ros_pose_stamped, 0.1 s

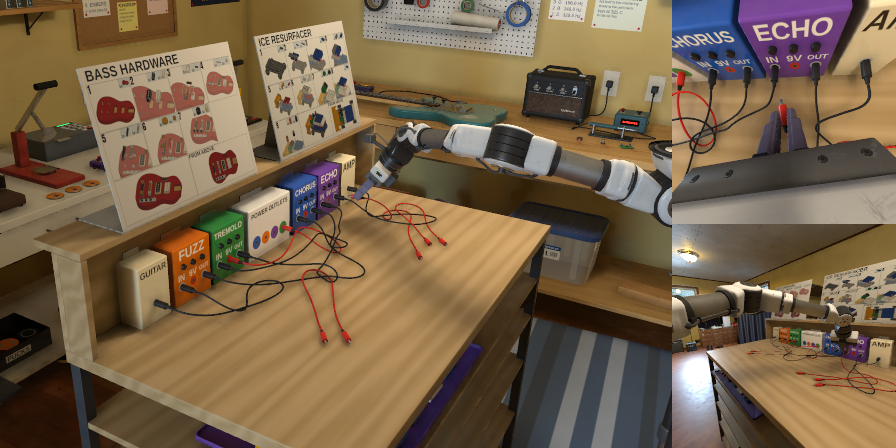R 995 -33 938, 60 12 -79, 19 -98 0, 10. Base. Camera 210 1549 1600, 44 -81 -39, -87 -49 3
pose: {position: {x: 0.9953, y: -0.0329, z: 0.9382}, orientation: {x: -0.941, y: -0.092, z: -0.323, w: 0.031}}
gripper: {position: 0.0104}
base: {forward: 0.0000, left: 0.0000, turn_left: 0.000}

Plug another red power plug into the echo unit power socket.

pose: {position: {x: 1.0230, y: -0.0417, z: 0.9169}, orientation: {x: -0.946, y: -0.013, z: -0.324, w: 0.003}}
gripper: {position: 0.0005}
base: {forward: 0.0001, left: 0.0001, turn_left: 0.000}
